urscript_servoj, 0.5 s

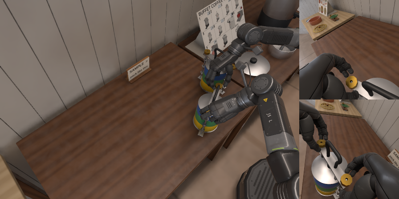R joints 93 3 -74 45 98 -64 1, 617 93 188, -26 24 -94, 71 70 -2, 38, tips 15 20 124, 24 73 125, 6 74 126, -10 41 65, -22 39 59. L joints 98 43 -87 101 52 -97 121, 587 237 189, 30 -17 -94, -49 -87 0, 39, tips 15 -20 124, 24 -74 125, 6 -73 126, -10 -40 65, -22 -39 60. Torso joints 246. Base. Camera 507 728 883, 35 -47 -81, -81 -58 -1
servoj([1.6279, 0.0492, -1.2947, 0.7896, 1.7156, -1.1254, 0.0113]) # right
rq_move(153) # right
set_thumb([0.015, 0.020, 0.124]) # right
set_index([0.024, 0.073, 0.125]) # right
set_middle([0.006, 0.074, 0.126]) # right
set_ring([-0.010, 0.041, 0.065]) # right
set_little([-0.022, 0.039, 0.059]) # right
servoj([1.7157, 0.7484, -1.5102, 1.7607, 0.9093, -1.6867, 2.1152]) # left
rq_move(152) # left
set_thumb([0.015, -0.020, 0.124]) # left
set_index([0.024, -0.074, 0.125]) # left
set_middle([0.006, -0.073, 0.126]) # left
set_ring([-0.010, -0.040, 0.065]) # left
set_little([-0.022, -0.039, 0.060]) # left
set_torso([0.246])
set_base([0.000, 0.000, 0.0000])

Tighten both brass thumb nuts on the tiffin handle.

servoj([1.6508, -0.0563, -1.2481, 0.5393, 1.8291, -1.2471, -0.3229]) # right
rq_move(152) # right
set_index([0.024, 0.072, 0.125]) # right
set_ring([-0.010, 0.041, 0.066]) # right
set_little([-0.021, 0.039, 0.059]) # right
servoj([1.7210, 0.6644, -1.5140, 1.6910, 0.9220, -1.8323, 2.2704]) # left
set_ring([-0.010, -0.040, 0.066]) # left
set_little([-0.021, -0.040, 0.059]) # left
set_torso([0.245])
